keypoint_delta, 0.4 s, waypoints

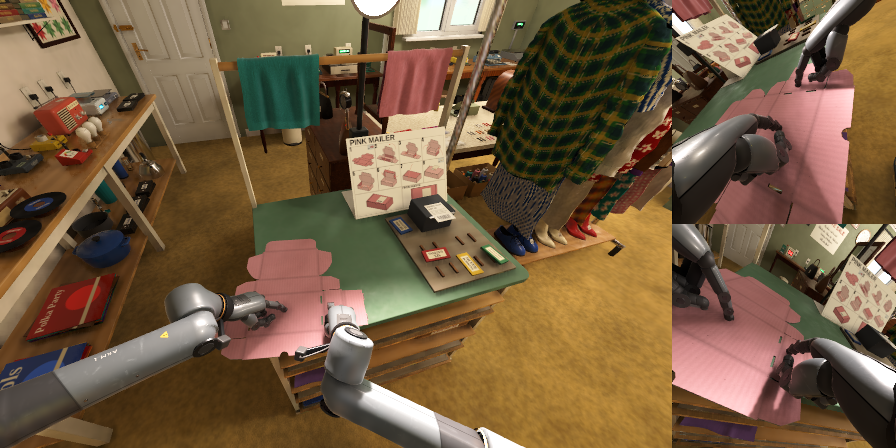R -6 653 285, -9 99 5, 4 -5 100, 0, tips 35 77 95, 31 121 116, 6 40 65, -13 38 60. L -200 645 299, 4 99 -10, -63 -5 -78, 0, tips 35 -77 94, 31 -119 116, 6 -40 65, -13 -38 60. Base. Head -6 43. Camera 1454, 0 68 73, 100 0 0

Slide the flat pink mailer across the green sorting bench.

R489509493502500491501502491t500500500i498481508m500500500r500500500 L493510495493497492493499492t500501500i498516506m500500500r500500500 B500500500 E501500
